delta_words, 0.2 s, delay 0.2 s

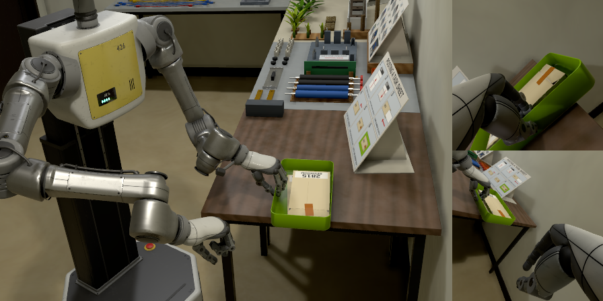R -79 853 1009, 21 97 12, 85 -24 47, 5, tips 16 36 135, 17 66 135, 7 47 80, -11 43 71. L 83 961 1419, 32 95 6, -92 29 25, 0, tips 17 -43 134, 25 -57 135, 6 -57 135, -11 -58 132. Base. Camera 1000, -4 49 87, 100 7 0

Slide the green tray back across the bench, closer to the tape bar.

R right 0 open 1t500499500i499500500m500500499r500500500 L left 37 away 45 ccw 1t500482493i498511496m500504497r500503499 B500500500
